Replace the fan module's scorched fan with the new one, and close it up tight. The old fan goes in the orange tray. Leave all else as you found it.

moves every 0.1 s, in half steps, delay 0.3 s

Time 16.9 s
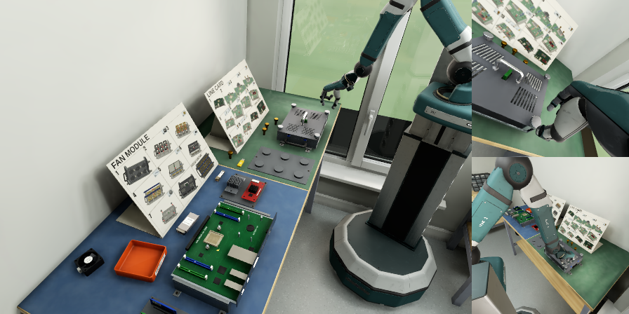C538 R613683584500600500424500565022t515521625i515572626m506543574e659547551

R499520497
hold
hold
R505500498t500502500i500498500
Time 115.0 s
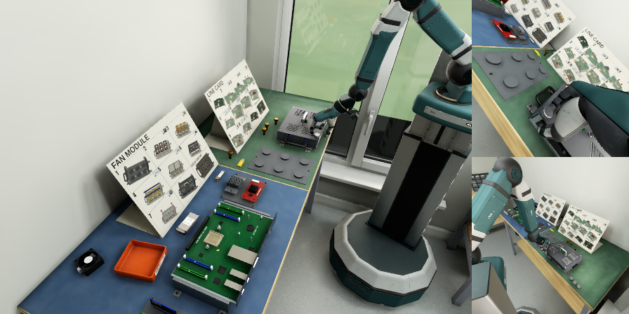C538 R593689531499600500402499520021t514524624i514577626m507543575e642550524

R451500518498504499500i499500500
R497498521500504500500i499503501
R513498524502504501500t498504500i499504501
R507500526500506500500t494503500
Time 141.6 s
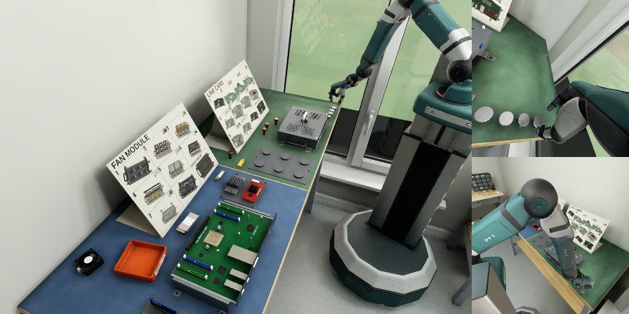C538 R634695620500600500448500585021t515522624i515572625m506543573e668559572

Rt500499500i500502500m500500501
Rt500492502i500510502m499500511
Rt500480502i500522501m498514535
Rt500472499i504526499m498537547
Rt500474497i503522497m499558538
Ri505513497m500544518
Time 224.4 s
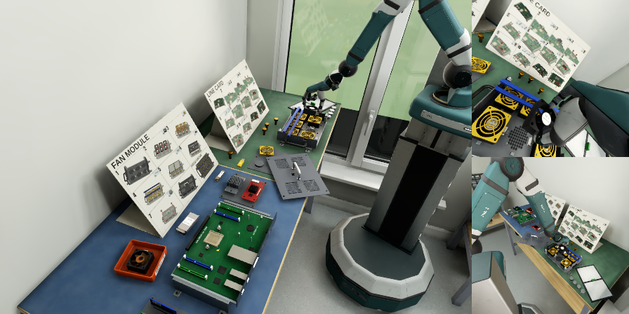C538 R590674569496600494421500561037t516511624i515580625m507545563e652543537

hold
hold
hold
R498512486501494498500
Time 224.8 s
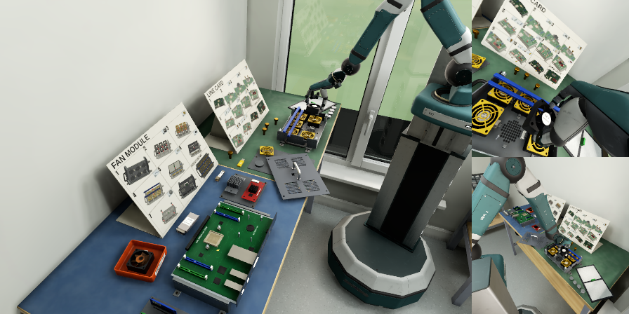C538 R593674571496600494421500561037t516511624i515580625m507545563e653543539

R494526471504486497500
R490542466504484495500
R491552469504484495500
R493552477504490497500
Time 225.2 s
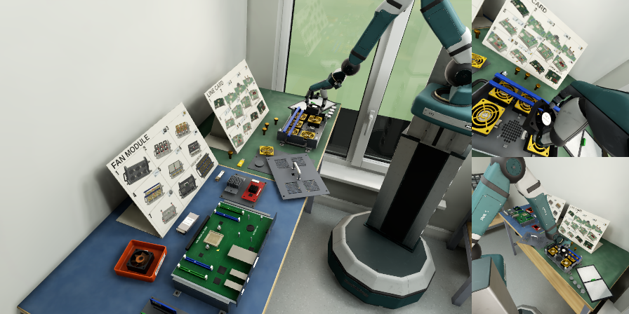C538 R592676569497600495419501558037t516511624i515580625m507545563e651545539

R497544488
R498524495500498500500
hold
hold
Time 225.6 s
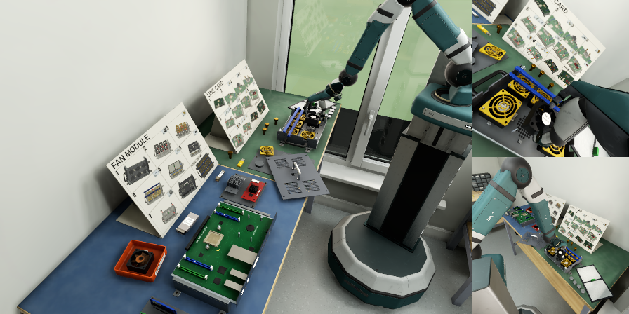C538 R591687564500600497414501550037t516511624i515580625m507545563e644552540

hold
hold
R502500501
hold
hold
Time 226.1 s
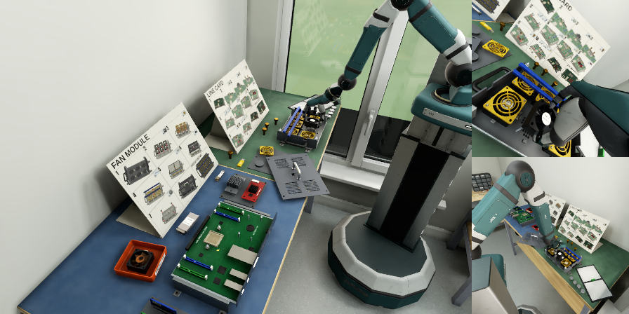C538 R591689563500600497413501550037t516511624i515580625m507545563e643553540

hold
R500506500
R500510500
R500512500
R498510499
R499512497
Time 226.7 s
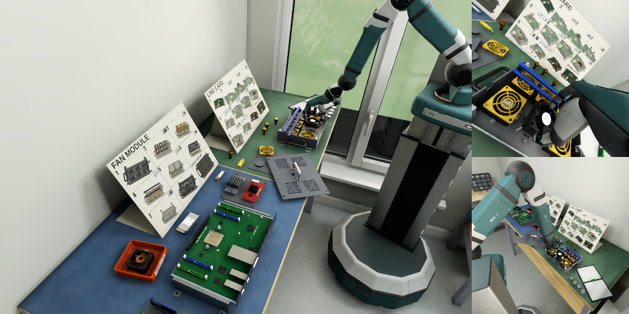C538 R591690563500600497413501550037t516511624i515580625m507545563e642554541

R499514497
R499516497
R499520497
R499522497
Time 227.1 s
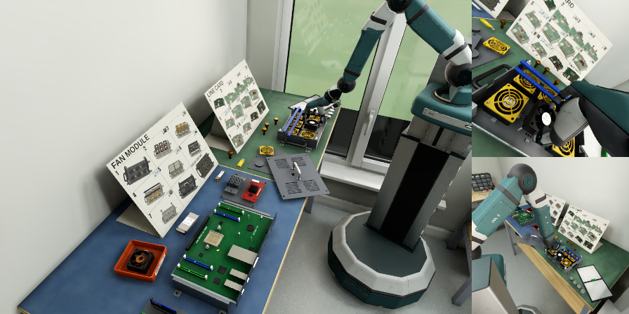C538 R591693563500600497413501550037t516511624i515580625m507545563e641556541

R500520500
R500512500502500501500
hold
hold
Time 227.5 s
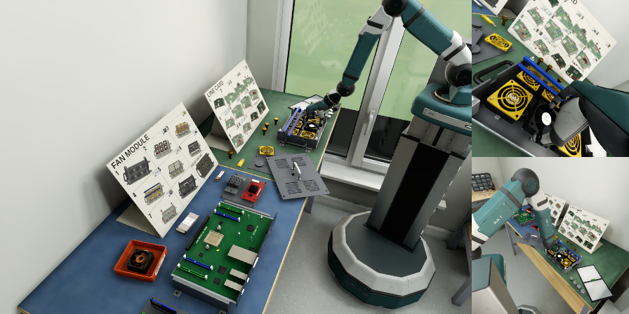C538 R591697563500600497413501550037t516511624i515580625m507545563e638560542

R500502500500500500500t500527495i502474494
R500504500t501536492i504466491
R500508500t501537491i504465490
R500514500t501538491i504464490
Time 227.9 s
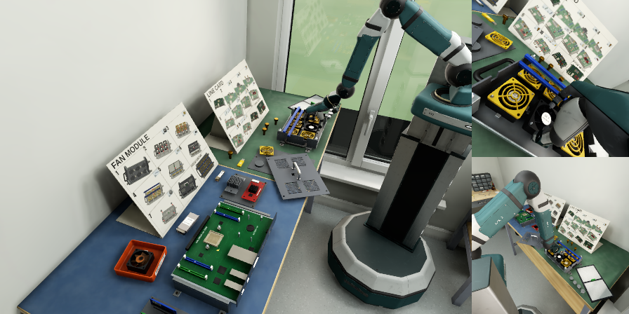C538 R591698563499600497413501550037t516511624i515580625m507545563e638561543

R500518500
R500522500t502538491
R500524500
R502526501
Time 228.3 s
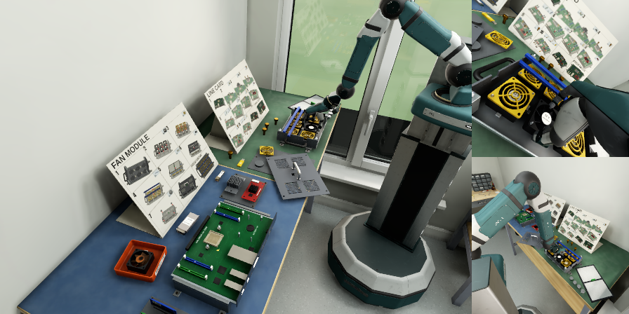C538 R590699563499600498413500549036t516511624i514579625m507545563e637561543

R501526503
hold
R502526501
hold
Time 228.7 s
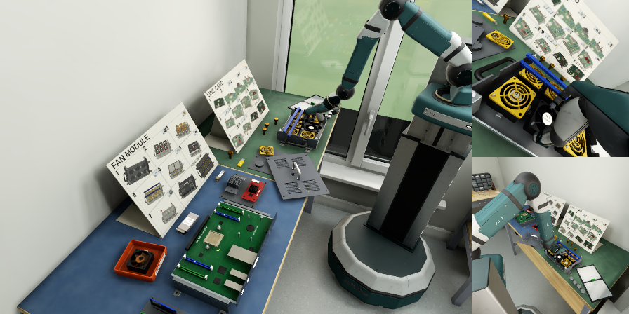C538 R590699563499600498413500549036t515510624i513579625m507545563e637562543

R502524501
R502518501
R504508502
R503502504
R501496503
R502494501
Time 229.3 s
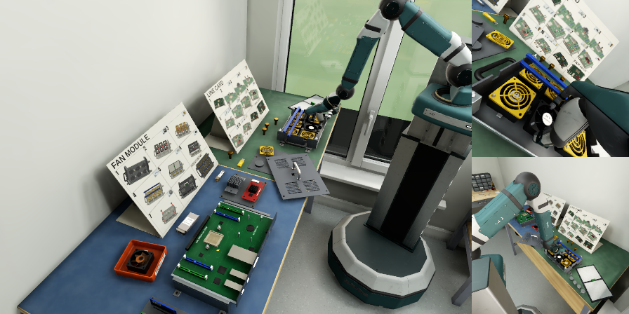C538 R590699563499600498413501549036t515510624i513579625m507545563e638561543

hold
hold
R500498500500500500500
hold
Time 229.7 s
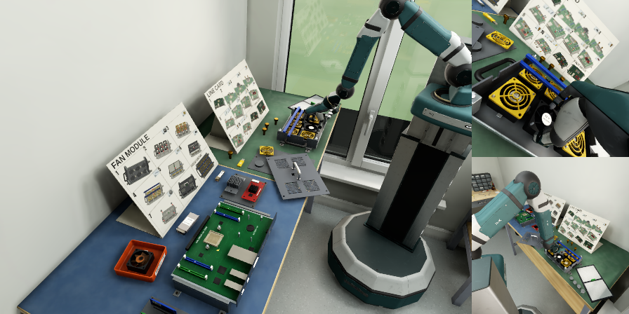C538 R590699562499600498413501549036t515511624i513579625m507545563e638561542

R502498501
hold
R500500500
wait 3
Rt502528495i504474495
Rt500508500i501492500
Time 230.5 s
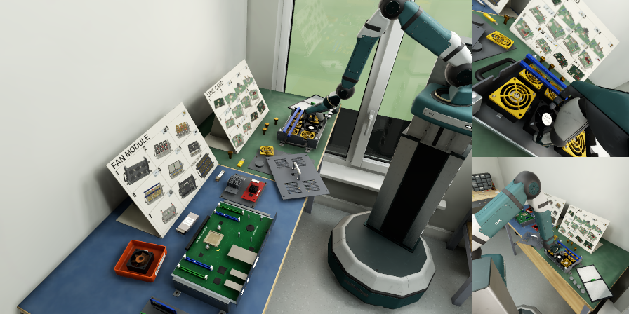C538 R590699562499600497413501549038t515510624i513580625m507545563e638561542

Rt500499500i500501500
Rt500497500i500503500
Rt500495500i500505500m500500501
Rt500497500i501505500m500499505
R503500504t501500500i502505500m500500506
R512498521500506500500t500502500m500500506
R519496538500510500500t500503500m500500506
R519490538500510500500i501503500m500499505
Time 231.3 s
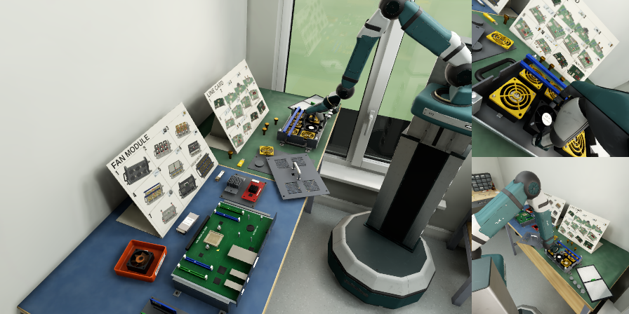C538 R591699562499600497413501549043t515506624i514583625m507544566e638561543

R516478532500508500500
R511458519
R497444501t500497500i499503500
R469450476500490500500i499501500
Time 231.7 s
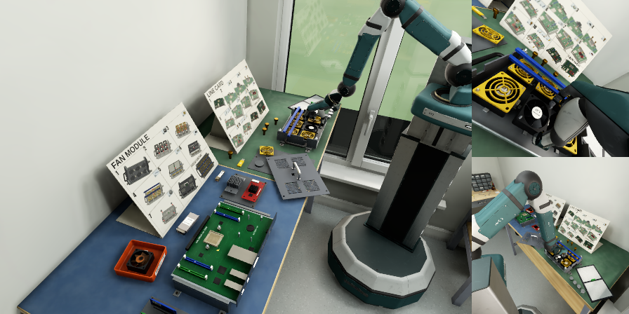C538 R594697569499600497416501555042t515508624i516586625m507544573e641559546

R440466453501482498500
R422484442503478499500
R413494436502476501500
R412498430502476501500
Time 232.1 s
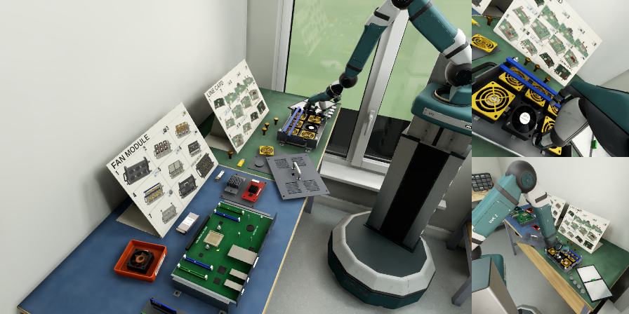C538 R590687567499600498414500552045t515506625i515589625m507543574e644552540

R412500428502478501500
R412502428502478501500
R412500430502480501500
R413498431502480501500
